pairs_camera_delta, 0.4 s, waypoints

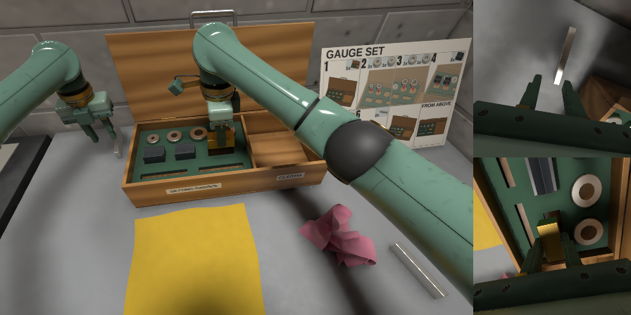R -39 -53 553, 0 65 76, -16 -75 64, 30. L -369 -60 626, 0 65 76, 96 -23 19, 36. Base. Head 0 50. Camera 520, 0 -64 -77

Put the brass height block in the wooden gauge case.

R: position x=-7 y=+6 z=+13 rotation rx=+0.2 ry=-0.2 rz=+0.2 grip=-29 | L: position x=+0 y=+0 z=-1 rotation rx=+0.2 ry=+0.3 rz=+0.0 | base forward=+0 left=+0 turn_left=+0.0
